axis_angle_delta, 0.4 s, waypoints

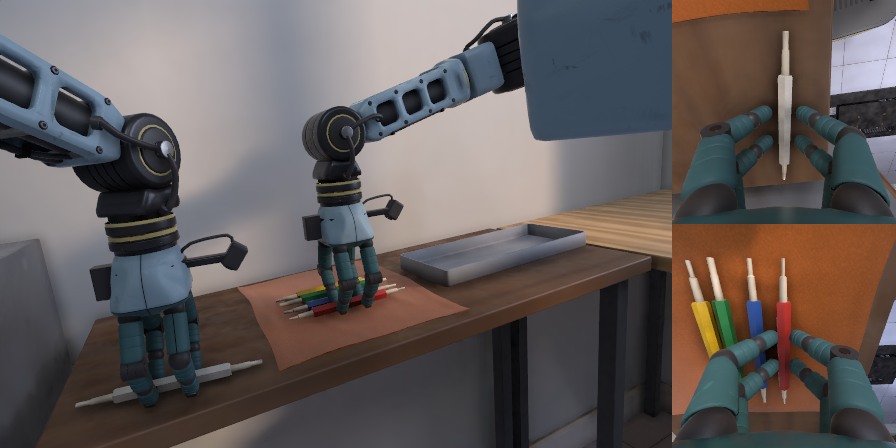R 413 70 18, 0 0 -100, -99 15 0, 10, tips 19 -13 130, 19 13 131, -19 13 131, -19 -13 131. L 378 307 15, 0 0 -100, -96 26 0, 24, tips 19 20 131, 19 -20 131, -19 -20 131, -19 20 131. Base. Camera -17 326 216, 85 -49 -18, -51 -85 -11

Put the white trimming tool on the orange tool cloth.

right position: 0.5 -0.2 -0.2; rotation: 0.44 -0.83 -0.34 0.2; gripper: 1.5; thumb: 0.0 -0.2 0.0; index: 0.0 0.3 0.0; middle: 0.0 0.2 0.0; ring: 0.0 -0.3 0.0
left position: -0.1 0.0 -0.2; rotation: -0.41 -0.91 -0.05 0.1; gripper: 0.0; thumb: 0.0 -0.7 0.0; index: 0.0 0.6 0.0; middle: 0.0 0.7 0.0; ring: 0.0 -0.8 0.0
base: 0.0 0.0 0.0
